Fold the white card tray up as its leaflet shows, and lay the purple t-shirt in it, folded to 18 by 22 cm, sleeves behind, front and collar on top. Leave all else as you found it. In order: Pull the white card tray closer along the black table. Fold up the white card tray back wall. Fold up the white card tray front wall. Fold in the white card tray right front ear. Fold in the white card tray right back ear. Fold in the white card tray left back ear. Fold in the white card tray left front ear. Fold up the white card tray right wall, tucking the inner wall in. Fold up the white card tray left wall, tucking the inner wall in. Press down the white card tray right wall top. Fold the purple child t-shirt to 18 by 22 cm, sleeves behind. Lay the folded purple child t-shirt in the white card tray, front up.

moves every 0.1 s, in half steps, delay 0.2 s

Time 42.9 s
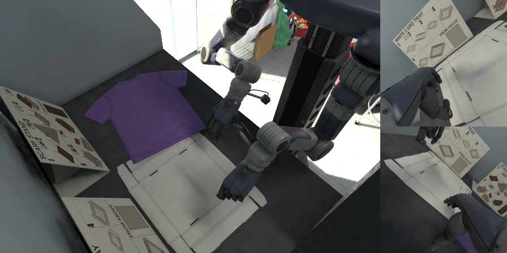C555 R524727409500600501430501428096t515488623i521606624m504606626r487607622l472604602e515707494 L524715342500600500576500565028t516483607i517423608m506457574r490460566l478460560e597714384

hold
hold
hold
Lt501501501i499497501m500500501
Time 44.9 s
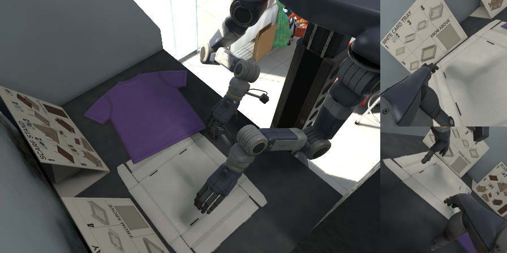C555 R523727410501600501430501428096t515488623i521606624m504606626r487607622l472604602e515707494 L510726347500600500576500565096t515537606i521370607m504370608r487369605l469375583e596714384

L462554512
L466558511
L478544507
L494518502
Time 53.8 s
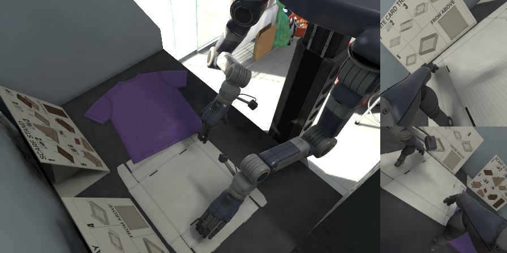C555 R511726406501600502421502439096t515488623i523606624m506607626r490540566l478539559e522711490 L513743332494600495576508564096t512535607i521370607m503370608r487369605l469375584e602715386

R456500490502514502500e473498475 L510490502
R455496488500514502500e445492480 L510494504t501500499
R449496484500518500500e441488476 L510494506
R435494479500522500500e429478471 L516492505
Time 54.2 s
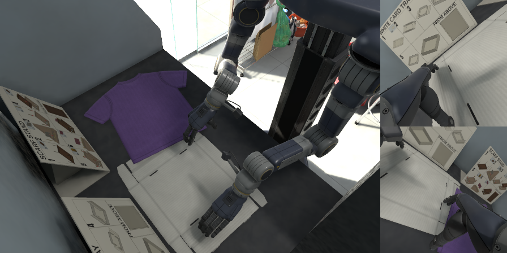C555 R500725402502600504414504450096t515488623i523606624m506607626r490540566l478539559e528714481 L515740332494600495576508564096t515536607i521370607m503370608r487369605l469375584e603715387

R423494477502526500500 L522496505502500498500
R419494475502528500500 L524498507
R421492475502526500500 L524498507
R421492477502526500500 L524498507
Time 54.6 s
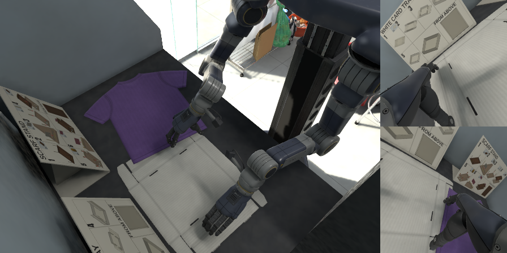C555 R484724398503600505406505466096t515488623i523606624m506607626r490540566l478539559e513710475 L518739333495600495576507564096t515536606i521370607m503370608r487369605l469375584e605716389

R421494477500526502500 L524498509502500498500
R421498475500526502500 L524498509
R423502473502526500500e456460458 L524498507
R425506471502524500500 L526498507
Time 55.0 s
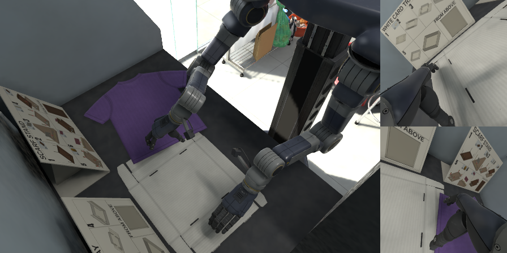C555 R466723392505600505401505486096t515488623i523606624m506607626r490540566l478539559e502703466 L523739335496600496576506564096t515536606i521370607m503370608r487369605l469375584e608716391

R425510469502522500500 L524498507502500498500
R427516467502520498500 L524498507
R429520467502520498500 L524498507
R431524469502520498500 L524498507
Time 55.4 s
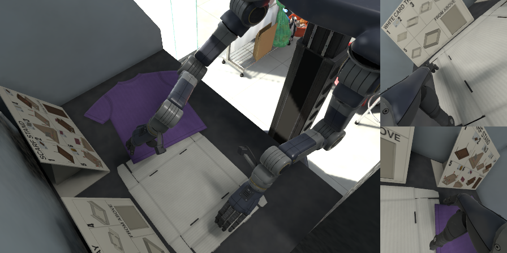C555 R449725385507600506400507504096t515488623i523606624m506607626r490540566l478539559e494694456 L529739337497600497577504564096t515536606i521370607m503370608r487369605l469375584e611716394

R437532473502516500500 L524498507502500498500
R445540476502512500500 L524498507
R459536484500508500500 L520498507
R482518495
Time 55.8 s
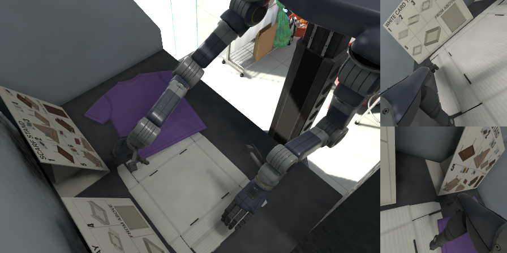C555 R434732378510599507402509518096t515488623i523606624m506607626r490540566l478539559e490684442 L534739338498600498577503564096t515536606i521370607m503370608r487369605l470375584e615716397

hold
hold
hold
hold
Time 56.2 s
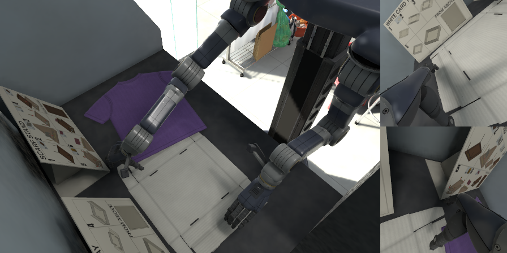C555 R430735376511599507403509521096t515488623i523606624m506607626r490540566l478539559e491679436 L536738338498600498577503564096t515536606i521370607m503370608r487369605l470376584e616716398

hold
R500498502
hold
R500496502
hold
R502498502
R502500502
